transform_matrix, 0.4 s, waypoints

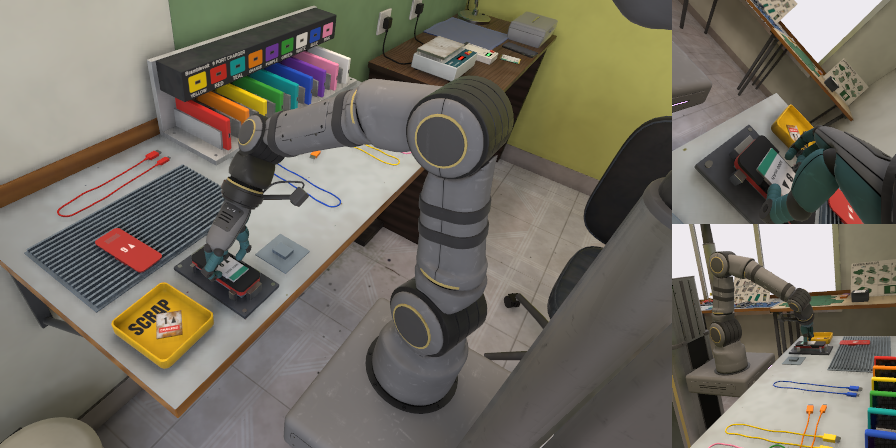R 374 82 32, -1 0 -100, -1 100 0, 23, tips 13 15 91, 14 63 92, 5 37 58. Base. Camera 10 416 586, 35 -65 -67, -82 -56 11
matrix: -1.000 -0.008 -0.011 0.374 -0.008 1.000 -0.002 0.082 0.011 -0.001 -1.000 0.032; gripper: 0.023; thumb: 0.013 0.015 0.091; index: 0.014 0.063 0.092; middle: 0.005 0.037 0.058
base: 0.000 0.000 0.000

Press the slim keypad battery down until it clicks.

matrix: -0.996 0.008 -0.089 0.375 0.008 1.000 0.000 0.061 0.089 -0.001 -0.996 0.036; gripper: 0.022; thumb: 0.013 0.015 0.090; index: 0.013 0.063 0.092; middle: 0.005 0.036 0.062
